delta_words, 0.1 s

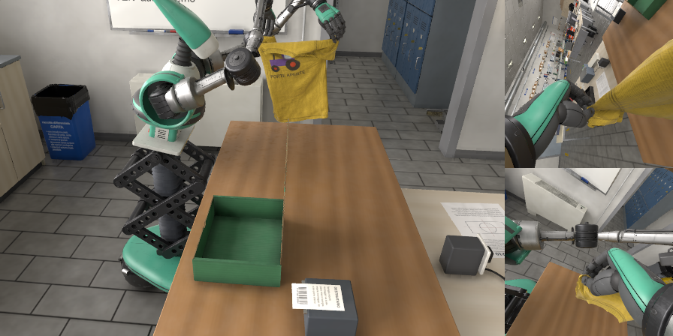R 22 357 1680, -14 99 1, 20 2 98, 0, tips 18 43 123, 21 57 126, 5 56 126, -13 49 122, -28 51 110. L 322 355 1657, 48 88 -4, -14 12 98, 0, tips 16 -46 122, 20 -58 126, 4 -55 124, -13 -51 122, -28 -52 110. Base. Camera 1597, 0 49 87, 100 -1 0

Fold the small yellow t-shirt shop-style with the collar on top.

R left 1 down 30 near 8 tipaway 0t504536478i498474488m500486493r500500499l500500500 L down 31 near 7 tipleft 2t505467479i500524488m501510495r500499500l500500500 B500500500
